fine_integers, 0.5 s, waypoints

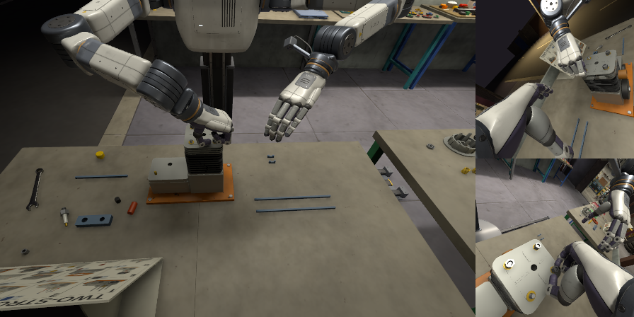R 546 -22 216, 0 0 -100, -35 94 0, 8, tips 17 31 106, 18 63 108, 7 44 74, -10 40 66, -21 39 59. L 545 154 273, 12 -13 -98, -69 70 -18, 96, tips 15 19 119, 21 -112 121, 4 -112 122, -12 -113 118, -28 -111 98. Base. Camera 992 -19 626, -69 10 -72, 9 99 5
54614,-2159,21602,5613,-30898,-27,806,1734,3060,10623,1776,6348,10792,656,4382,7411,-972,4000,6581,-2104,3905,5943,54525,15402,27275,-11564,28389,-2507,9600,1521,1855,11928,2076,-11198,12061,411,-11216,12196,-1242,-11275,11828,-2800,-11050,9800,0,0,0

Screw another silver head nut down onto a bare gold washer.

54369,-1758,21617,11054,-29417,-71,792,1721,3048,10624,1768,6309,10722,655,4384,7422,-977,4000,6539,-2166,3885,5963,54525,15381,27284,-11564,28390,-2512,9600,1521,1879,11906,2074,-11194,12064,414,-11218,12191,-1237,-11289,11823,-2835,-11033,9754,1,8,-2
